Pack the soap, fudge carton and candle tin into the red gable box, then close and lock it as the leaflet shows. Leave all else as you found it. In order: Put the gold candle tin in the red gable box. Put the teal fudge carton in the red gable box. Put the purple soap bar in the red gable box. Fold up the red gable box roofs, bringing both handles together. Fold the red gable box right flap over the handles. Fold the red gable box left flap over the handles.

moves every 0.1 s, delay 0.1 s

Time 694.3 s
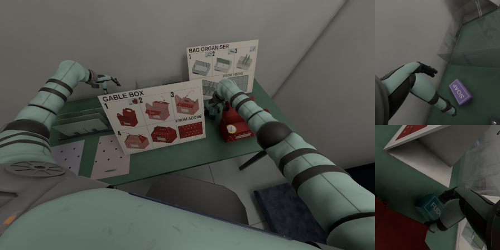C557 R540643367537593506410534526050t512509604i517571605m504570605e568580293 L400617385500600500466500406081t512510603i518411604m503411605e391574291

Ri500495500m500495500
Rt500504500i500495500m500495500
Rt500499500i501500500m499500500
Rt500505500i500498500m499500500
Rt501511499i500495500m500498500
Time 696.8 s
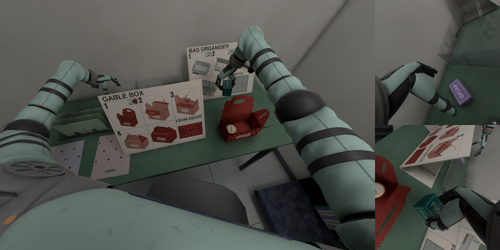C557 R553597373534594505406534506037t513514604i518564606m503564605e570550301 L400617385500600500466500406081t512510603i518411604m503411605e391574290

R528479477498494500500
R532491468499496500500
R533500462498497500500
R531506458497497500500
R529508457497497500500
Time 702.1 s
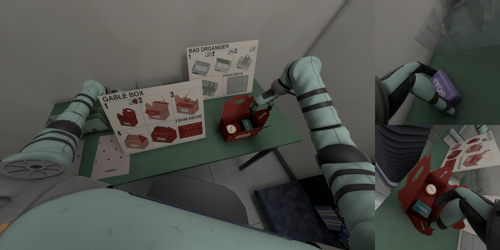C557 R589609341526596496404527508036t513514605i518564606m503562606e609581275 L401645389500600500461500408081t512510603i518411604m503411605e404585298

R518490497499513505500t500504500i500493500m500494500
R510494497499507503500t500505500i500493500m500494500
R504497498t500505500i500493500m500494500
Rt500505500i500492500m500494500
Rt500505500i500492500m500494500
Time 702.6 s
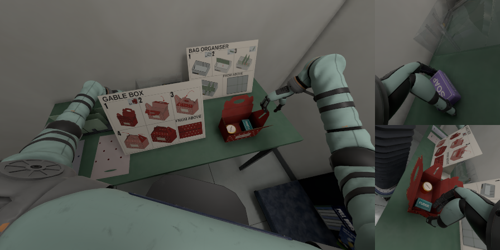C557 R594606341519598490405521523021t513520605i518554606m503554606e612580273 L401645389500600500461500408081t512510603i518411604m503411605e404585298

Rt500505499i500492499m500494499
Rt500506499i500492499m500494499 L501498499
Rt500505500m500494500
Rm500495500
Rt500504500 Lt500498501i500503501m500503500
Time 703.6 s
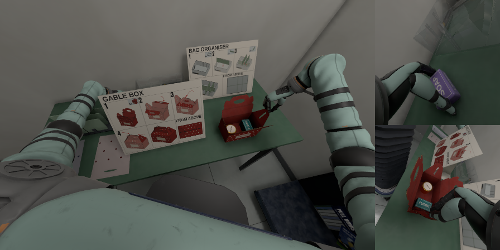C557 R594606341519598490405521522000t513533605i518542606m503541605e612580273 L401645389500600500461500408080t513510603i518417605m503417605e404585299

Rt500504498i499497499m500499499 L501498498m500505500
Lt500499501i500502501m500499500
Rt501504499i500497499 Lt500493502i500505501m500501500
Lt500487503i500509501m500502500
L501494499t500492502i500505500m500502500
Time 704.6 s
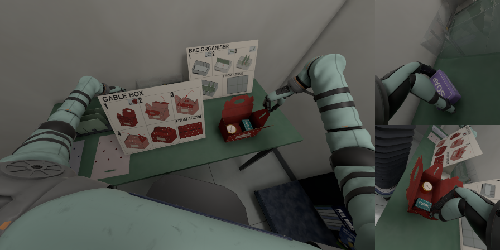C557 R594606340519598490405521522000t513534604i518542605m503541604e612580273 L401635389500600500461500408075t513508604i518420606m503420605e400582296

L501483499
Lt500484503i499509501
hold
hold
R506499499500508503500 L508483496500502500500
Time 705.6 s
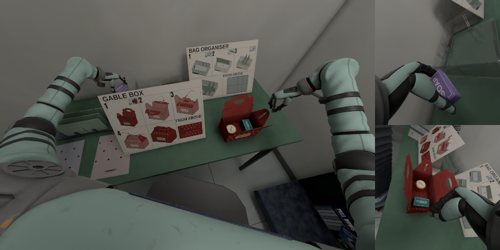C557 R601607341503598483414512550000t513534604i518542605m503541604e614582270 L413610385499600500451500413075t513508604i518420606m504420605e392573294

R510500500498517507500 L526450491499508499500
R509502500498517507500 L527451491500508499500
R508502500499517506500 L527450491500508499500
R507502499499516506500 L527450490500508500500
R506503499498516506500 L531453489500508500500
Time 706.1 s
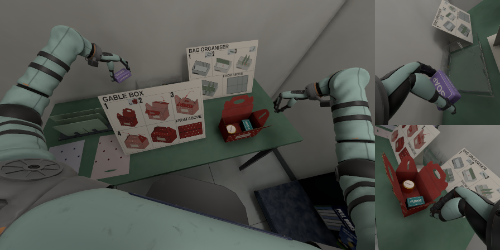C557 R605609342487597481431505572000t513534604i518542605m503541604e616584267 L426587382499600500440500420075t513507604i518420606m504420605e391564296

R506505499498517506500 L536459488499508499500
R504505500499517507500 L541467487499508499500
R502506500499517507500 L547475485500509499500
R500507499498516506500 L550485484500509500500
R498507499498516506500 L552492483500508500500
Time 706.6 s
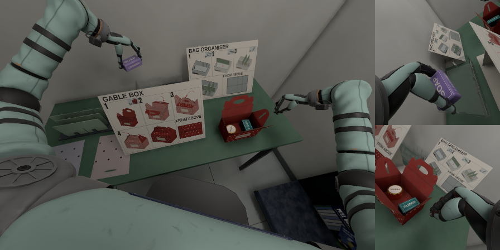C557 R606612343469594485458501591000t513534604i518542605m503541604e616588261 L448570375499600500428500430075t513507604i518420606m504420605e394556303

R496507499499515506500e494514491 L553496483500507499500
R495506499499512505500 L552498483500508499500
R497502499500507503500 L551499483500508499500e526507519
L552498483500507499500
L552498483500507499500
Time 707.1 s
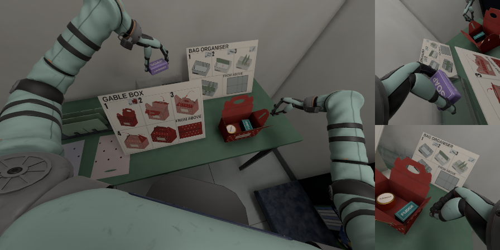C557 R604615343459591491477500597000t513534604i518542605m503541604e614594256 L480569366499600500418500442075t513507604i518420606m504420605e408557314

L552498483500508499500
Rt500503499 L551498484500508500500
L551498483500508500500e537503516
R499499499 L551498483500507499500e540504514
L551499483500507499500
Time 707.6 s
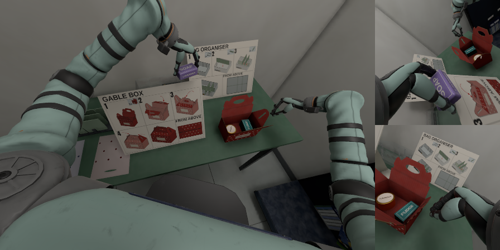C557 R604615343459591490477500597000t512534604i518542605m503541604e614594256 L509569357499600500411499455075t513507604i518420606m504420605e427557324

L551499483500508499500
L550500483500508499500
Rt501504499 L549504484500507499500
L549510484500507499500
L547517485501508499500t501487503i500510501m499507500e543513497
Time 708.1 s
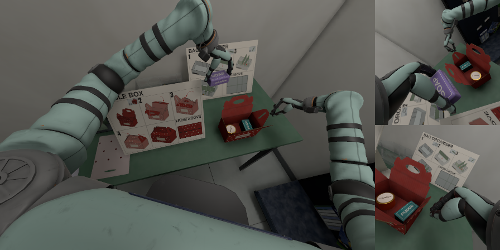C557 R604616343459591490477500597000t512534605i518542605m503541604e614594256 L537572349499600499405499468075t513507604i518420606m504420605e450557327

L545522486501508499500
Rt500503498 L541527486501507499500
L539530487501507499500
L538532487500507499500
Rt501503499 L537531487500507499500
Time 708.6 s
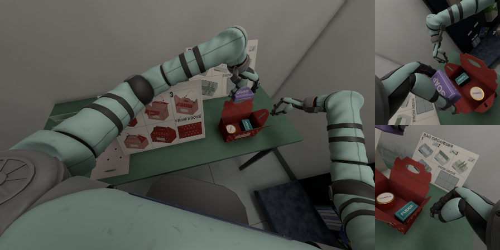C557 R604615343459591490477500597000t512534604i518542605m503541604e614594256 L559586343499600500402499481075t513508604i518420606m503420606e466563324

Rt501504499 L532527489501506499500
L524521492501505499500t499487503m500506500
L512510496
L502502499
hold
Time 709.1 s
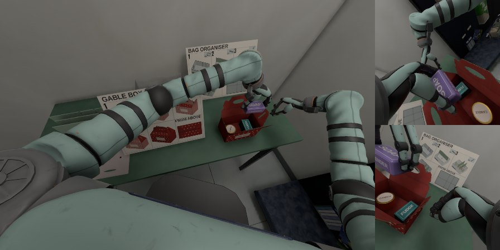C557 R603615343459591490477500597000t512534604i518542605m503541604e613594256 L572597339499600500400499490075t513508604i518420606m503420606e480567317

hold
hold
hold
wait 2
R498498499 L496499500
R497498499t500503499
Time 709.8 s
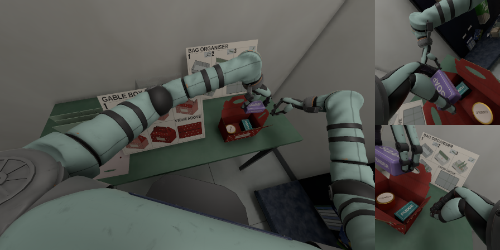C557 R603615343459591491477500597000t512534604i518542605m503541604e614594256 L572598339500600500401500490075t513508604i518420606m503420606e480568317

hold
hold
Rt501504499
L499499499
L498510499
L497525499t498487503m501506500
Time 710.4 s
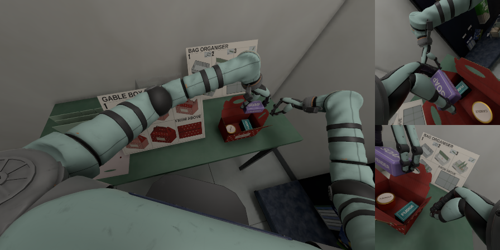C557 R603615343459591491477500597000t512534604i518542605m503541604e614595256 L572600339500600500401500490075t513508604i518420606m503420606e480569317

L497535499
L497537499
Rt501503499 L498537498
L499537498t501487503
L499534499
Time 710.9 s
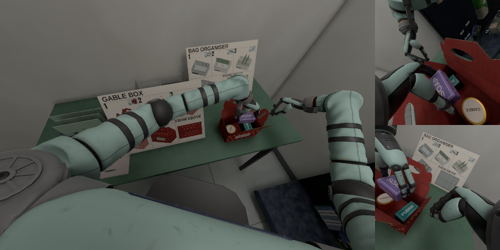C557 R603615343459591490477500597000t512534604i518542605m503541604e614595256 L571619339500600500401500490075t511508604i518420606m504420606e480577313

L498530499
L498523499
L499516499t501489503i499508501m500505500
L499507499t500496501i500503500m500502500
L498501499t499500500i500499500m500499500
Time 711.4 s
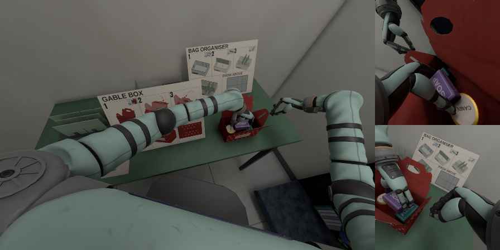C557 R603615343459591490477500597000t512534604i518542605m503541604e614594256 L571633339500600500401500490076t512509604i518420606m504420606e482583309

Lt499501500i500499500
Li500498500m500498500
Lt500501500i500498500m500498500
Li500498500m500497500
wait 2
Lt501500500i500497499m500496500
Li500496499
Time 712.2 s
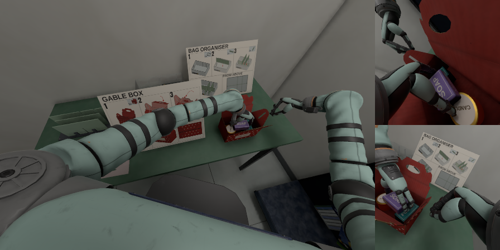C557 R603615343459591490477500597000t512534604i518542605m503541604e614594256 L571634339500600500401500490081t512510603i518416605m504415606e482583309

Lt501499500
Li499498500
hold
hold
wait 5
R499497499 L499486499t500501500i500499500m500498500
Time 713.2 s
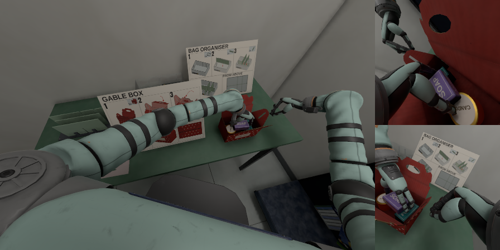C557 R603615343459591490477500597000t512534604i518542605m503541604e614594256 L571634339500600500401500490081t513509603i518412605m504412606e482583309

L499473499
R498497499 L498465499t500501500
L497461499
L496467501499498500500
L496477501498494501500
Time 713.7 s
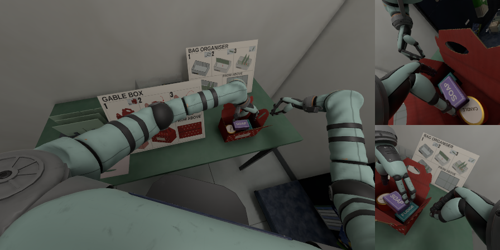C557 R603615343459591491477500597000t512534604i518542605m503541604e614594256 L571618339500600500401500489081t513511603i518412605m504410606e479578313

L496485501498489502500
L496489501497485502500
L496490501496482503500
L495490502496482503500
L495490502496482502500
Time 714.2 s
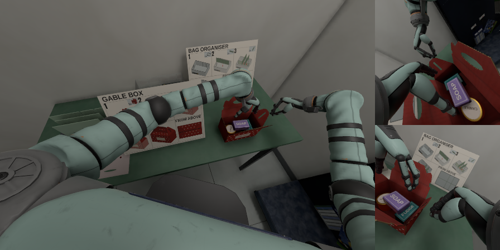C557 R603615343459591490477500597000t512534604i518542605m503541604e614594256 L569611340496600494407494464081t513511603i518412605m504410606e479575315

L495490502497482502500
L494491502497483503500
L494491502496483503500
L495490502496482503500
L494490502497482503500
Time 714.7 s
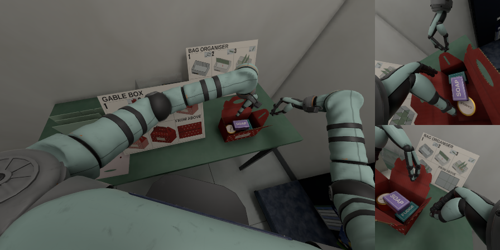C557 R603615343459591490477500597000t512534604i518542605m503541604e614594256 L567607342495599485425486436081t513511603i518412605m504410606e480571316

L494490502497482503500
L494490503496482503500
L494490502496482502500
L494491502497483503500
L494490502497483503500
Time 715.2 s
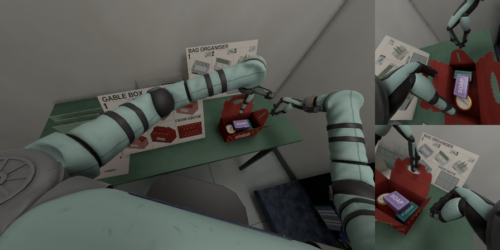C557 R603615343459591490477500597000t512534604i518542605m503541604e614594256 L564603343497597477449478417081t513511603i518412605m504410606e482568316

L494490502496482503500
L494490502496482503500
L494491502497482503500
L494490502497483502500
L493490502497483503500
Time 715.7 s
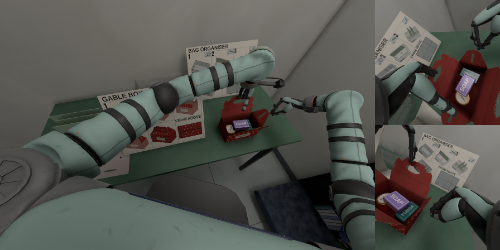C557 R603615343459591490477500597000t512534604i518542605m503541604e614594256 L562598345501595470481470406081t513511603i518412605m504410606e486563316

L493490502496482503500
L494491501496482503500
L494491501497484503500
L494492501498486502500
L496494500499492501500
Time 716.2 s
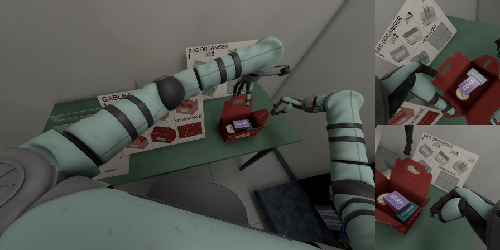C557 R603615343459591490477500597000t512534604i518542605m503541604e614594256 L560594346507593464514463408081t513511603i518412605m504410606e490558315

hold
hold
hold
Lt500503499i500495498m500499499
Lt500509496i500488494m500493496
Lt500516491i500484491m500486491
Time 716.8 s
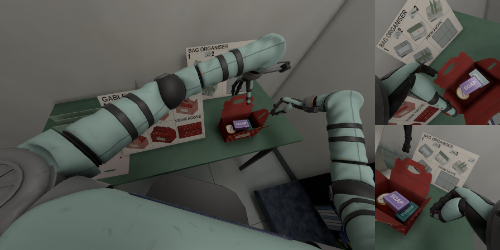C557 R603615343459591490477500597000t512534604i518542605m503541604e614594256 L559593346508593464521463410081t513514602i517408603m504408604e490556315

Lt499516488i500482487m500484489
Lt498511490
Lt499506494m500492493
Lt501503497
hold
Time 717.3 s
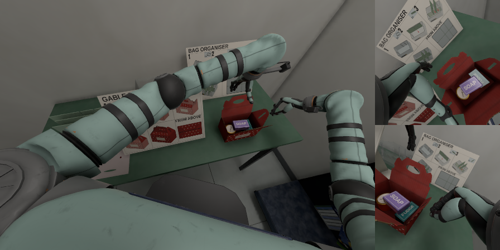C557 R603615343459591490477500597000t512534604i518542605m503541604e614594256 L559593346508593464521463410081t512531590i518390590m504391592e490556315

L498500499
L498510499
L498520499500499500500
L499524497
L500523495
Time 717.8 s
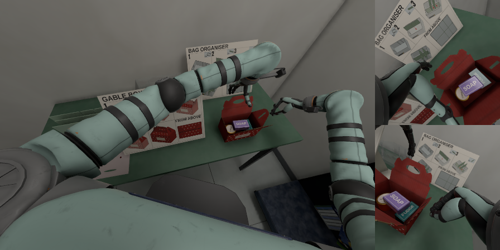C557 R603615343459591490477500597000t512534604i518542605m503541604e614594256 L559599346508593464522463410081t513531589i518390590m504390591e490559314

L501516488e498506499
L502508481e497501502
L503500476e499500501
L504496473
L504497472500500500500
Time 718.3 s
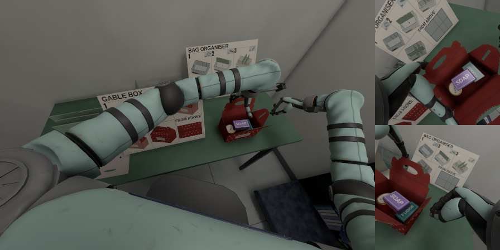C557 R603615343459591490477500597000t512534604i518542605m503541604e614594255 L561605337509593464522463410081t513531589i518390590m504390591e489562314

L505500473502500500500
L505504475507500501500e506498496
L504508477512500503500e508493496
L502511482516500504500e511490495
L501511487517500504500e513489494
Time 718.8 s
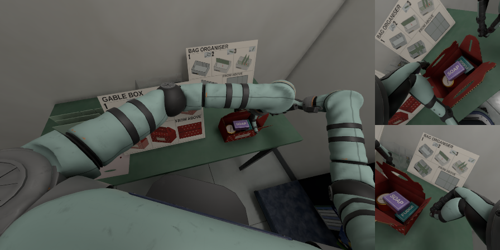C557 R603615343459591490477500597000t512534604i518542605m503541604e614594256 L564610324505598481523481405081t513531589i518390590m504389590e492561312

L500508492515500504500e512487494
L499506497513500503500m500500501e512488494
L497502505508500502500e506488498
L495497512e500487502
L494493518i501500500e497486505
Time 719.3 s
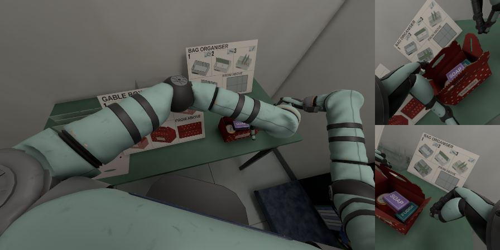C557 R603615343459591491477500597000t512534604i518542605m503541604e614594256 L564613325500600500524500403081t512531589i518390590m504389591e496555311

L494491521i500501501m500504503e496486505
L494491520t500496503i500504503m500503501e495490505
L495491517
L496492512t500495503i500504502m500501500
L496494507t500496503i500503502m500501501
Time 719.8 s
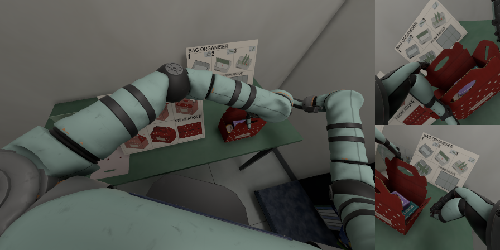C557 R603615343459591490477500597000t512534604i518542605m503541604e614594256 L562609335500600500524500403081t513528591i518393592m504392593e494548313

L497496503t500496503i500503502m500502501
L498497500t500496503i500503502m500502501
Lt500495503i500504502m500503501
L499498499t500495503i500504502m500503502
Lt500495503i500504502m500503502
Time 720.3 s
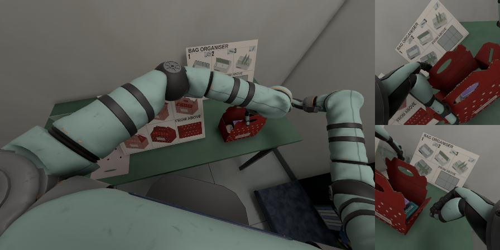C557 R603615343459591490477500597000t512534604i518542605m503541604e614594256 L561608337500600500524500403081t513521596i518399596m504396594e493548314

Lt500495503i500503502
Lt500494503i500504502m500503501
Lt500493503i500505502m500503502
Lt500492504i500506503m500504503
Lt501492503i500506503m500505503
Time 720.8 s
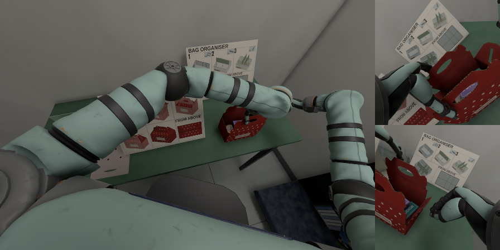C557 R603615343459591490477500597000t512534604i518542605m503541604e614594256 L561608337500600500524500403081t512512601i517406599m504400597e493548314

Lt501491503i500506503m500505503
Lt501490502i500506503m500505503
Lt500490502i500507503m500505503
Lt500490501i500508502m500506502
Lt500484502i500514505m500512505
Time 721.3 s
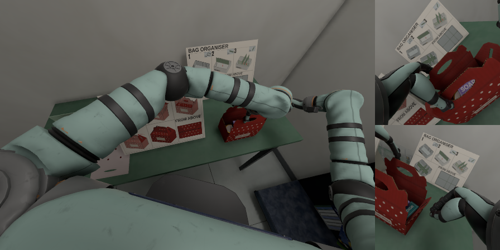C557 R603615343459591490477500597000t512534604i518542605m503541604e614594256 L561608337500600500524500403074t513498605i517416604m504408602e493548314

L499499499t500484502i500513504m500511504
L499500499t501478499i500518502m500518502
Lt501481497i500517498m500514499
Lm500510499
Lt502477490i500524493m500522497
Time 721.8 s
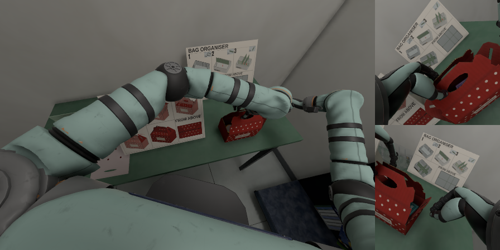C557 R603615343459591490477500597000t512534604i518542605m503541604e614594256 L561608337500600500524500403029t514475605i517438606m504429605e493548314

Lt500487494i500515495m500518498
Lt499497499i500508498m500511499
Lt499502501i499505499m500501501
L498500499t499502501i500502500
L498504498t500499500i500501500m500500499
